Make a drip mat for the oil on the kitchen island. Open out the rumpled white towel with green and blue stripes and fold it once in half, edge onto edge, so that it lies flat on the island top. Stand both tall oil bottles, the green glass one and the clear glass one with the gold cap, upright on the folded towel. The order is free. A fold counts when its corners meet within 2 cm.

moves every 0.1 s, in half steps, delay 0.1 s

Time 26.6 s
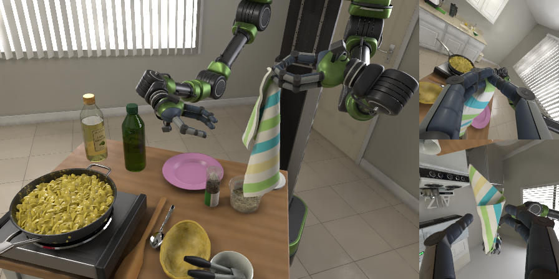C531 R507606441590526465536501593055t500463645i512535647m488535647e511613546 L545555422402516512502449586000t500506643i512498643m488491646e625589475

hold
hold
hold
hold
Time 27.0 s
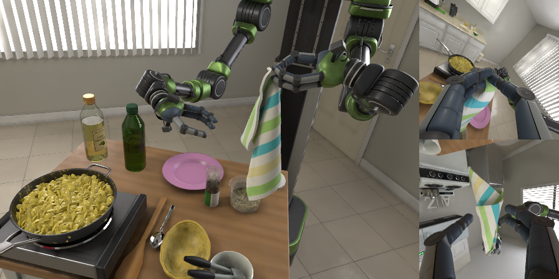C531 R507606441590526465536501593055t500463645i512535647m488535647e511613546 L545555422402516512502449586000t500506643i512498643m488491646e625589475

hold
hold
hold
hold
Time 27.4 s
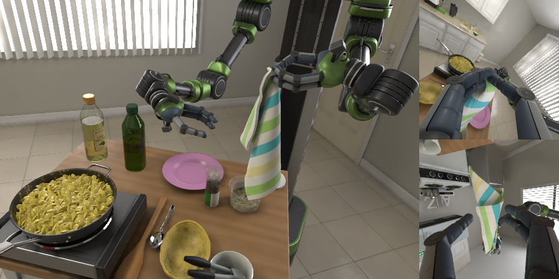C531 R507606441590526465536501593055t500463645i512535647m488535647e511613546 L545555422402516512502449586000t500506643i512498643m488491646e625589475

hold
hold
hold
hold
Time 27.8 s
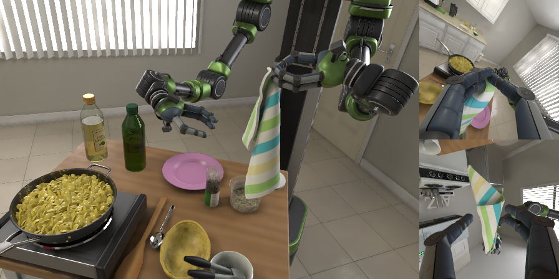C531 R507606441590526465536501593055t500463645i512535647m488535647e511613546 L545555422402516512502449586000t500506643i512498643m488491646e625589475

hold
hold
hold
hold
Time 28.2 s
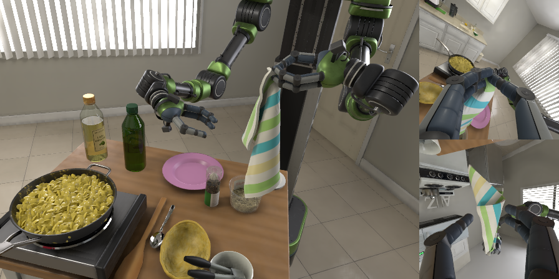C531 R507606441590526465536501593055t500463645i512535647m488535647e511613546 L545555422402516512502449586000t500506643i512498643m488491646e625589475

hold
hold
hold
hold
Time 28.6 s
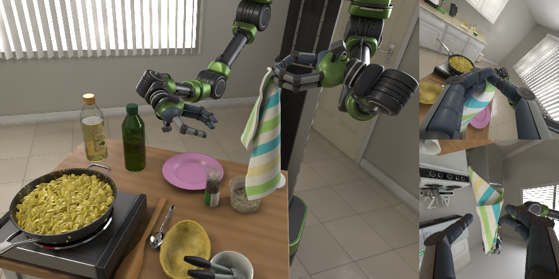C531 R507606441590526465536501593055t500463645i512535647m488535647e511613546 L545555422402516512502449586000t500506643i512498643m488491646e625589475

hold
R510502505500502498500t500503500i500497500m500497500 L500498504500494500500
R519506511498506498500t500504499i500497499m500497499 L500498504500488500500
R529510517498510496500t500513497i500490498m500490498 L500500506500478500500
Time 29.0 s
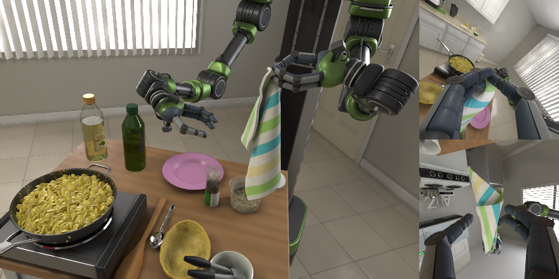C531 R507606442590525465536500593053t500465645i512534647m488534647e511614546 L545555421402516511501449586000t500506643i512498643m488491646e625589476

R535512522498514496500t500503500i500497500m500497500 L502498508500472500500
R541516524496518494500t500498501i500501501m500501501 L502500508500466500500
R547518526496520492500 L502498508500462500500
R551520527496522492500i500502500m500502500 L502498508500460500500
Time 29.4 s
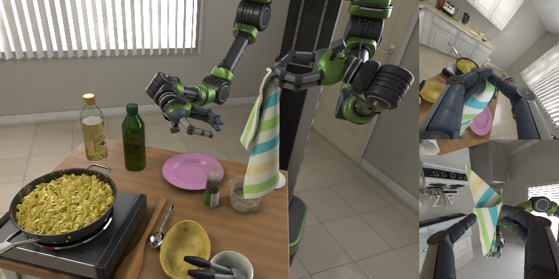C531 R513608444588523458543501590045t500469645i512531647m488531647e516621551 L545555422401517497488449585000t500506643i512498643m488491646e626597479

R554522529496522492500 L502498508500458500500
R554522529496522492500 L500498508500458502500
R554522529496522492500 L500498508500458502500
R549518527496522492500 L500496508498460502500
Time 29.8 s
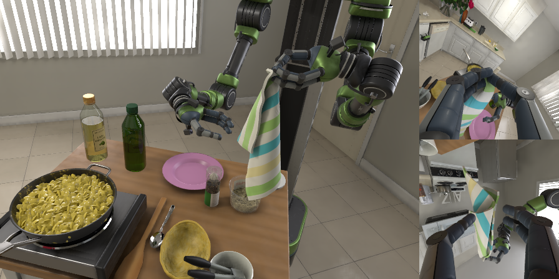C531 R520612448583519447553501585048t500467645i512532647m488532647e525631560 L545555422405517475470449580000t500506643i512498643m488491646e627607485

R545516526496520494500 L500496508498464500500
R537514522496516494500 L500496506500468500500
R531512518496512496500 L500498504500474500500
R521508513498508496500 L500498504
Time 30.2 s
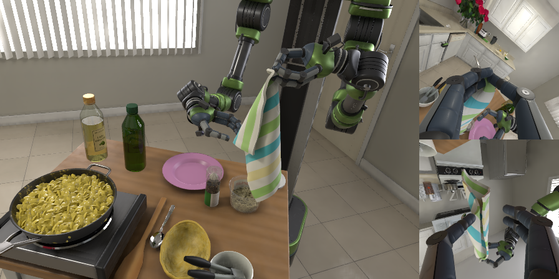C531 R527614451578515439562501578048t500467645i512532647m488532647e533638569 L545555422411517457455449573000t500506643i512498643m488491646e626614490

hold
hold
hold
hold
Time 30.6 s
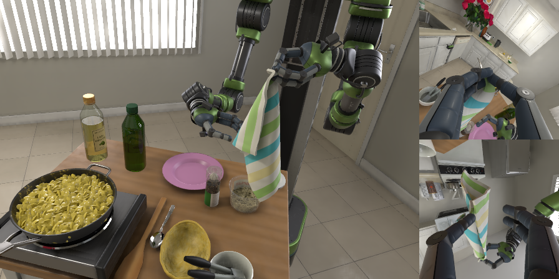C531 R529615452576513436564500577048t500467645i512532647m488532647e535640572 L545555422413517453451449571000t500506643i512498643m488491646e625616492

hold
hold
hold
hold
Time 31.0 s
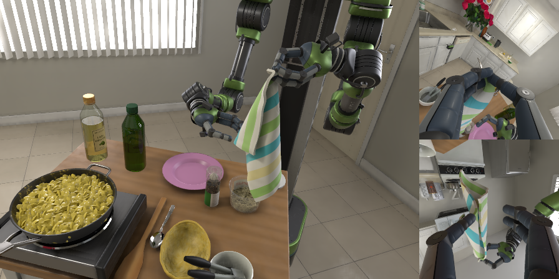C531 R529615452576513436564500577048t500467645i512532647m488532647e535640572 L545555422413517453452449571000t500506643i512498643m488491646e625616492

hold
hold
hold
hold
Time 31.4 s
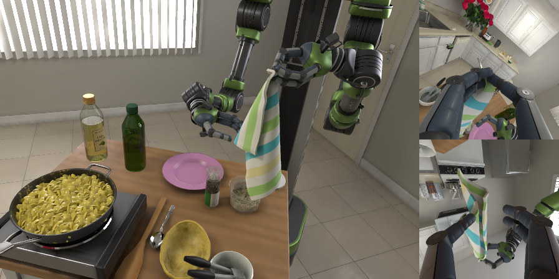C531 R529615452576513437564500577048t500467645i512532647m488532647e535640572 L545555422413517453452449571000t500506643i512498643m488491646e625616492

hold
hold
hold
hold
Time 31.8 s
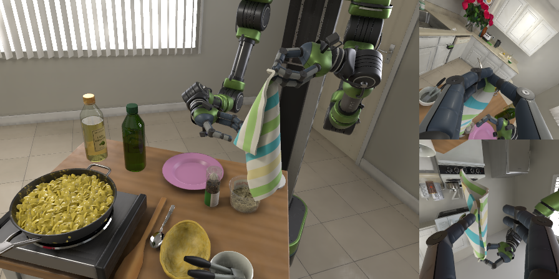C531 R529615452576513437564500577048t500467645i512532647m488532647e535640572 L545555422413517453452449571000t500506643i512498643m488491646e625616492

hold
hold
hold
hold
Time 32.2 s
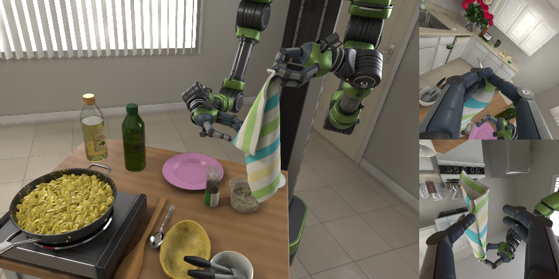C531 R529615452576513437564500577048t500467645i512532647m488532647e535640572 L545555422413517453452449571000t500506643i512498643m488491646e625616492

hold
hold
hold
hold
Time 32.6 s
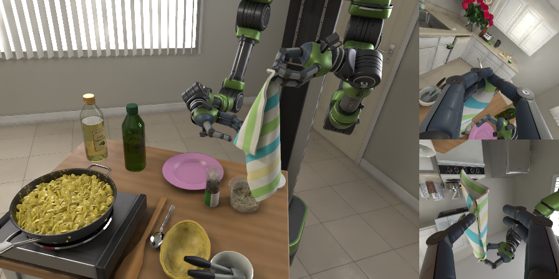C531 R529615452576513437564500577048t500467645i512532647m488532647e535640572 L545555422413517453452449571000t500506643i512498643m488491646e625616492

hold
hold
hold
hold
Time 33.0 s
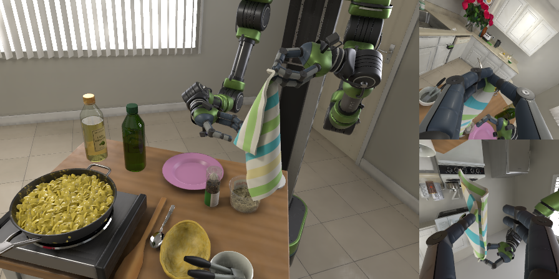C531 R529615452576513437564500577048t500467645i512532647m488532647e535640572 L545555422413517453452449571000t500506643i512498643m488491646e625616492

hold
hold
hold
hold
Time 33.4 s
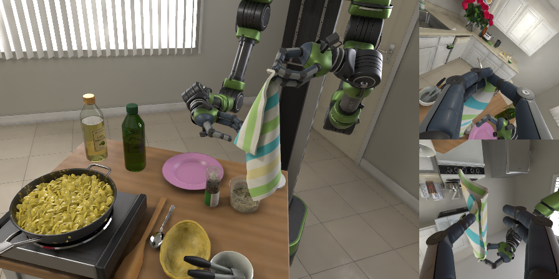C531 R529615452576513437564500577048t500467645i512532647m488532647e535640572 L545555422413517453452449571000t500506643i512498643m488491646e625616492

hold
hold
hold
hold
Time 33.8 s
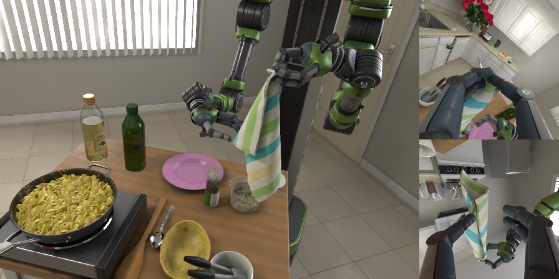C531 R529615452576513437564500577048t500467645i512532647m488532647e535640572 L545555422413517453452449571000t500506643i512498643m488491646e625616492

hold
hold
R505506486509498490500t500505500i500495500m500495500
R508512468519496479500
R512516451526496469500t500505500i500495500m500495500
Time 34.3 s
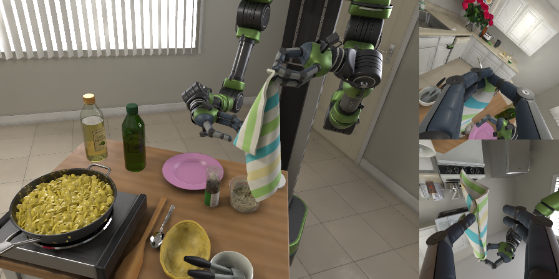C531 R529615452576513437564499577046t500468645i512531647m488531647e535640572 L545555422413517453452449571000t500506643i512498643m488491646e625616492

R513518447528496465500t500505500i500495500m500495500
R518516451526496469500t500501500i500499500m500499500
R522512461521496477500t500508498i500494499m500494499
R529506470513498485500t500502500i500498500m500498500
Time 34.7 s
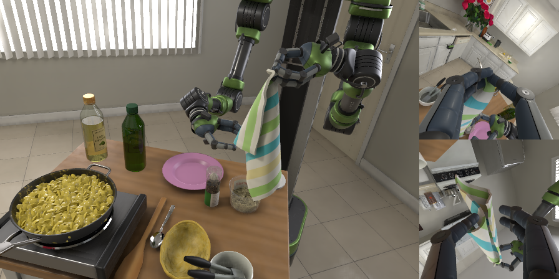C531 R531618444580508440560478577034t500474645i512525647m488525647e533637565 L545555422413517453451449571000t500506643i512498643m488491646e625616492

R535502478t500508498i500494499m500494499
R537500486t500498501i500500501m500500501
R538496490
R534492494
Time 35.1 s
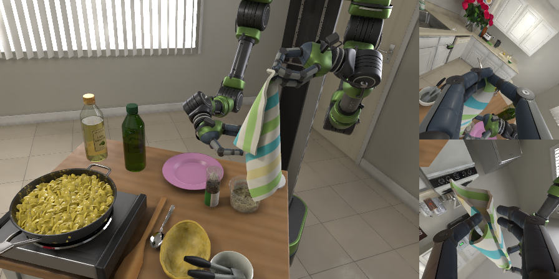C531 R535619440581507441557469576025t500479644i512521646m488521646e534635562 L545555422413517453452449571000t500506643i512498643m488491646e625616492

R530488496i500501500m500501500
R520490499
hold
hold
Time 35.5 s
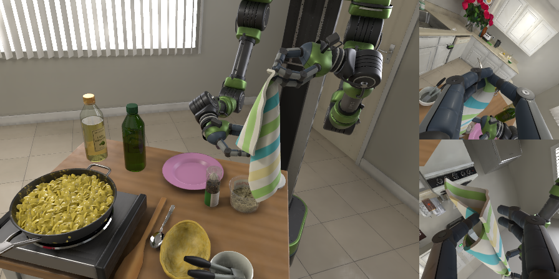C531 R540618439581507441558469576030t500476645i512523647m488523647e536635561 L545555422413517453452449571000t500506643i512498643m488491646e625616492

hold
hold
hold
hold
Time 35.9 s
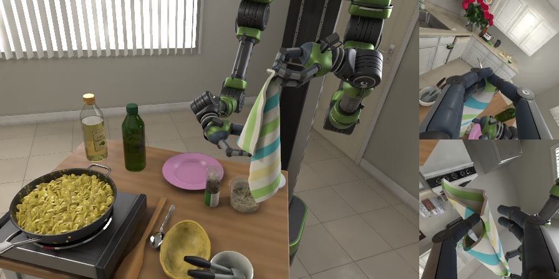C531 R540618439581507441558469576030t500476645i512523647m488523647e536635561 L545555422413517453452449571000t500506643i512498643m488491646e625616492

hold
hold
hold
R500500504t500505500i500495500m500495500
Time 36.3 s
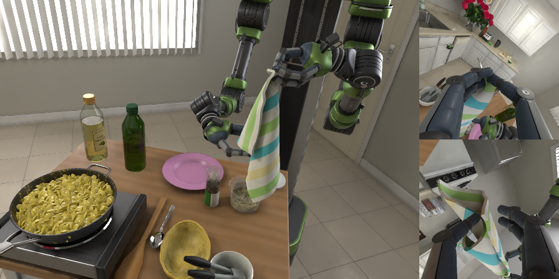C531 R540618439581507441558469576030t500476645i512523647m488523647e536635561 L545555422413517453452449571000t500506643i512498643m488491646e625616492

R500502504
R500504506t500505500i500494500m500494500
R500506506t500505500i500494500m500494500
R502504506t500505500i500494500m500494500
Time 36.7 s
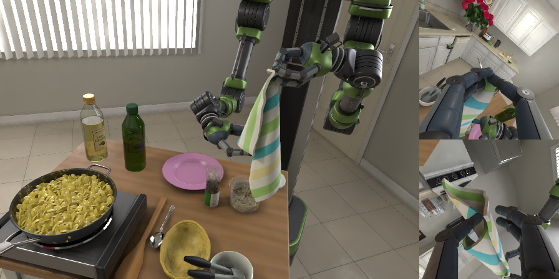C531 R540618439581507441558469576021t500480645i512518647m488518647e536636562 L545555422413517453452449571000t500506643i512498643m488491646e625616492

Rt500505500i500494500m500494500
Rt500505500i500494500m500494500
R502498504t500505500i500494500m500494500
Rt500505500i500494500m500494500
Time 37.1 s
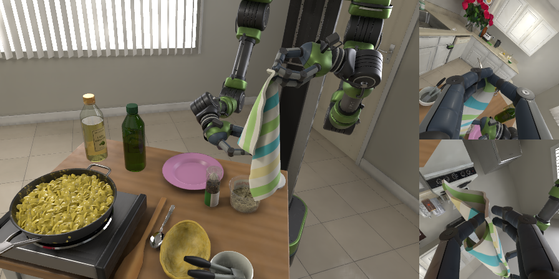C531 R540619439581507441558469576008t500486645i512512647m488512647e536636562 L545555422413517453452449571000t500506643i512498643m488491646e625616492

Rt500505500i500494500m500494500
Rt500505500i500494500m500494500
Rt500506499i500493499m500493499
Rt500503498i500496498m500496498
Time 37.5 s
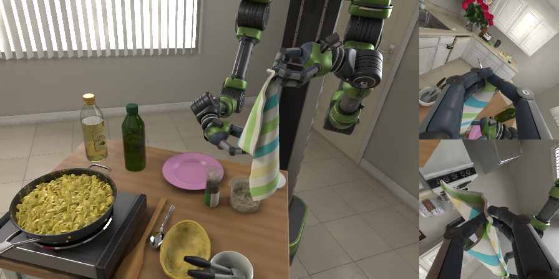C531 R541619439581507441558469576000t500490647i512506648m488506648e536636562 L545555422413517453452449571000t500506643i512498643m488491646e625616492

Rt500514493i500488494m500488494
Rt500524487i500480490m500480490
Rt500531481i500475486m500475486
hold
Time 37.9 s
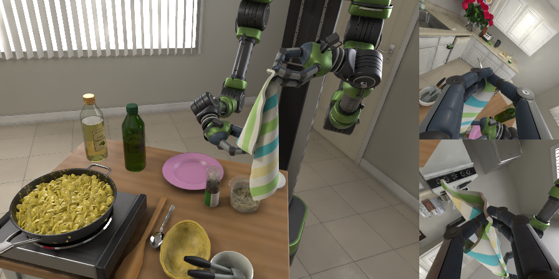C531 R541619439581507441558469576000t500491646i512505647m488504647e536636562 L545555422413517453452449571000t500506643i512498643m488491646e625616492

Rt500530482
hold
hold
hold
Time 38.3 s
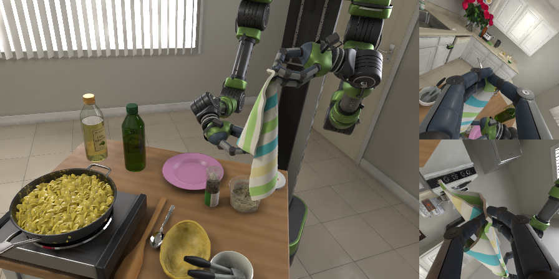C531 R541619439581507441558469576000t500491646i512504647m488504647e536636562 L545555422413517453452449571000t500506643i512498643m488491646e625616492

hold
hold
hold
hold
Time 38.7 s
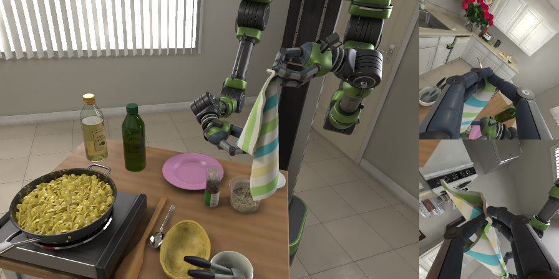C531 R541619439581507441558469576000t500491646i512504647m488504647e536636562 L545555422413517453452449571000t500506643i512498643m488491646e625616492

R484494503495496514500 L506502500506492498500
R466490504491492526500 L512506495512486497500
R450486503486488539500 L518510491518480497500
R442486501484488543500 L519514489522478497500
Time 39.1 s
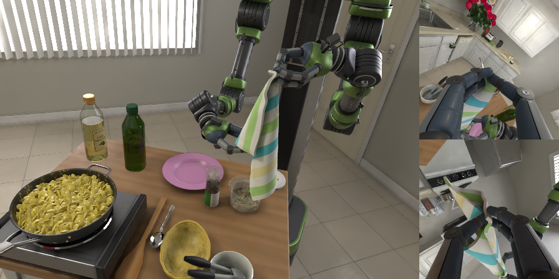C531 R538618439581511443558476578000t500491646i512504647m488504647e535635562 L546556421416519450448447567000t500506643i512498643m488491646e625616493

R440484501484488545500t500529482 L521516487522476497500
R438482499484488547500 L521520485524476499500
R438480499484488547500 L523524485524476501500
R436478497482488547500 L523532485524476501500
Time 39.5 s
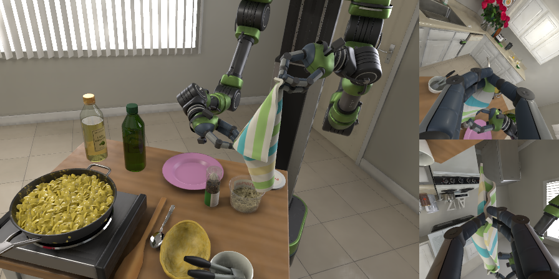C531 R529617439581526447556496583000t500492646i512504647m488504647e530632557 L549559419422527443440440553000t500505643i512498643m488491647e626618494

R436478495482488545500 L525536487524476501500
R436476495482486545500 L525542487524476501500
R438476495484486545500 L523546489526478503500
R438476495484486545500 L523552489526478505500
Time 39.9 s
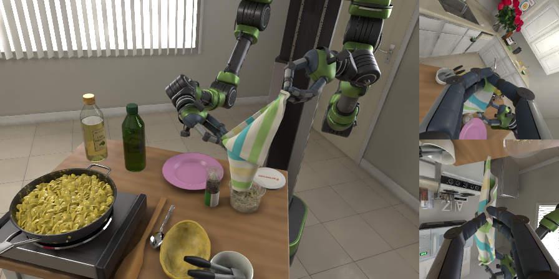C531 R519614438576540449548517586000t500492646i512504647m488504647e524627553 L553565416430534437435434537000t500505643i512498643m488490647e626621497

R442474495482486545500 L522558491528478505500
R444476495482486545500 L522562493528478505500
R450476497482486545500 L520568497528478505500
R452478498484484545500m500477487 L518572501528478505500
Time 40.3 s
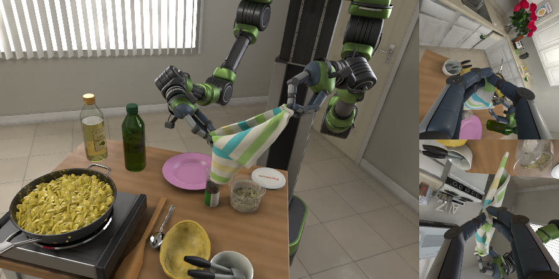C531 R509611437569553451536534587000t500492645i512504647m488504647e519621549 L556574414436542435433428519000t500505643i512498643m488490647e628625501

R458478498484484545500 L516576505530478504500
R462482500484482545500 L514576507530480504500
R466484502482482545500 L513578511530480504500
R472488505482480543500 L511580515530480504500
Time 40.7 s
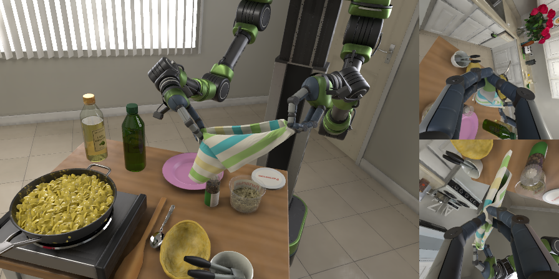C531 R502608437559564451518548586000t500492645i512504647m488504647e515616546 L558586414442551436434425500000t500505643i512498643m488490647e629629507

R476490507482480543500 L509582520530480504500
R481494511484478543500 L507582524528480505500
R483498513484478541500 L507582526528482505500
R487500515484478539500 L505578526526482505500
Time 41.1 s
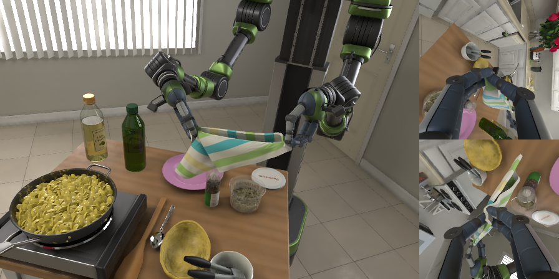C531 R498607438549572451497558582000t500492645i512504647m488504647e513614545 L560599417447559439437425481000t500505643i512498643m488490647e630634513

R491502510487484529500 L503556520
L503534512510492501500
L502512506
hold
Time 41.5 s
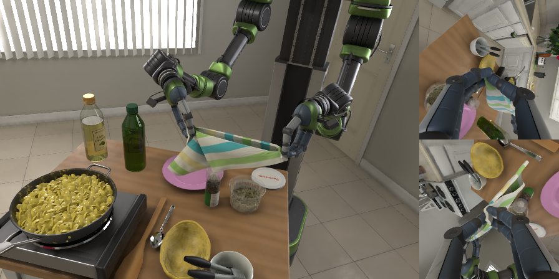C531 R496608439542576450481561577000t500492645i512504647m488504647e513614545 L560608420450564442440426470000t500505643i512497643m488490647e631637518

hold
hold
hold
hold
